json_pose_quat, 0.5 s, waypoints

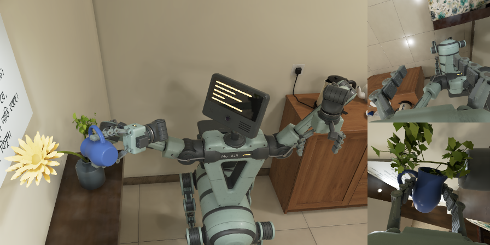R 452 -511 1403, 62 -74 25, 32 -5 -95, 69. L 356 215 1244, 0 0 -100, 0 -100 0, 116. Camera 1180 -340 2049, -79 8 -61, 10 100 0
{"right": {"position": [0.452, -0.511, 1.403], "rotation": [0.349, -0.148, 0.594, -0.710], "gripper": 0.069}, "left": {"position": [0.356, 0.215, 1.244], "rotation": [0.001, -1.000, 0.000, 0.001], "gripper": 0.116}}

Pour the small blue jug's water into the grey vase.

{"right": {"position": [0.465, -0.495, 1.395], "rotation": [0.265, -0.291, 0.553, -0.735], "gripper": 0.055}}
